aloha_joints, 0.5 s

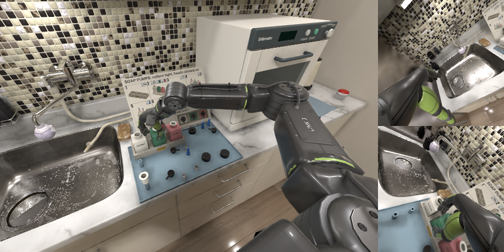R joints 91 44 -92 103 72 -53 29, 537 -110 993, 3 2 -100, 81 58 4, 43, tips 15 18 124, 24 76 125, 6 75 125, -10 40 66, -22 39 59. L joints 11 107 31 102 105 -91 20, 363 422 1268, 0 0 -100, -100 0 0, 96, tips 15 12 123, 21 -106 124, 4 -106 125, -13 -107 122, -28 -104 102. Torso joints 428. Base. Head -28 41. Camera 97 -39 1405, 66 -35 -66, -47 -88 0
[0.189, 1.861, 0.546, 1.785, 1.841, -1.584, 0.356, 1.00, 0.015, 0.012, 0.123, 0.021, -0.106, 0.124, 0.004, -0.106, 0.125, -0.013, -0.107, 0.122, -0.028, -0.104, 0.102, 1.587, 0.772, -1.598, 1.791, 1.262, -0.931, 0.507, 0.44, 0.015, 0.018, 0.124, 0.024, 0.076, 0.125, 0.006, 0.075, 0.125, -0.010, 0.040, 0.066, -0.022, 0.039, 0.059, 0.428, 0.000, 0.000, 0.000, -0.489, 0.717]

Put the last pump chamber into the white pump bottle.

[0.188, 1.860, 0.545, 1.786, 1.839, -1.583, 0.357, 1.00, 0.015, 0.012, 0.123, 0.021, -0.106, 0.124, 0.004, -0.106, 0.125, -0.013, -0.107, 0.122, -0.028, -0.104, 0.102, 1.571, 0.682, -1.633, 2.144, 0.989, -1.140, 1.034, 0.45, 0.015, 0.018, 0.124, 0.024, 0.076, 0.125, 0.006, 0.076, 0.125, -0.010, 0.040, 0.066, -0.021, 0.039, 0.060, 0.428, 0.000, 0.000, 0.000, -0.489, 0.717]
